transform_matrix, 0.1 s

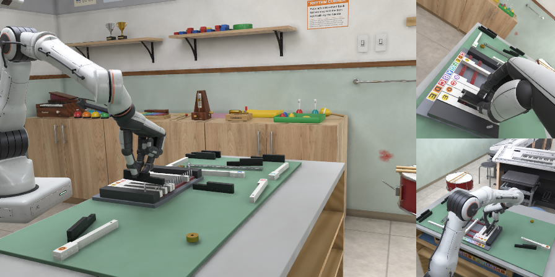R 571 -106 101, -6 5 -100, 34 94 2, 7, tips 21 52 176, 33 78 178, 8 81 178, -14 60 80, -31 60 73. Base. Camera 999 -1211 387, -19 97 -17, 98 18 -4
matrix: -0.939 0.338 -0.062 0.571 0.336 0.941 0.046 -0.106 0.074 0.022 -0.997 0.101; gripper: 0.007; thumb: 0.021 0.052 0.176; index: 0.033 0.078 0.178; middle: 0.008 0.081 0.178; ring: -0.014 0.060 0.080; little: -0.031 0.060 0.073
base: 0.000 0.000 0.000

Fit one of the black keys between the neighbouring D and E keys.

matrix: -0.941 0.330 -0.072 0.571 0.327 0.944 0.046 -0.106 0.083 0.020 -0.996 0.100; gripper: 0.000; thumb: 0.024 0.071 0.170; index: 0.031 0.067 0.174; middle: 0.008 0.073 0.174; ring: -0.015 0.060 0.079; little: -0.030 0.059 0.073
